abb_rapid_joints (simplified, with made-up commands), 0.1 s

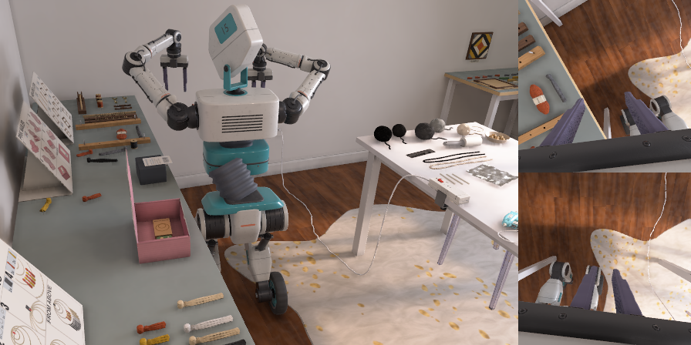R joints 122 45 -93 109 -62 101 -114, 384 -186 201, 0 1 -100, 0 -100 -1, 30. L joints 130 34 -108 79 119 -98 31, 502 206 250, 8 -2 -100, -22 -98 0, 79. Torso joints 194. Base. Camera -1683 397 907, 85 -25 -46, -26 -96 4
T_ROB_R: MoveAbsJ [122.4,45.3,-93.1,108.7,-61.6,100.9,-114.3], v10, fine, tool0;
T_ROB_R: g_MoveTo 29.8;
T_ROB_L: MoveAbsJ [130.1,34.0,-107.8,79.4,118.7,-98.0,30.6], v10, fine, tool0;
T_ROB_L: g_MoveTo 78.7;
Set_torso [194.3];
Set_base [0.0,0.0,0.0];

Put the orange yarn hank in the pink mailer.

T_ROB_R: MoveAbsJ [122.4,45.2,-93.1,108.6,-61.6,100.9,-114.3], v20, fine, tool0;
T_ROB_L: MoveAbsJ [128.9,40.6,-111.8,80.4,115.9,-96.8,26.8], v400, fine, tool0;
Set_base [0.0,0.1,0.0];
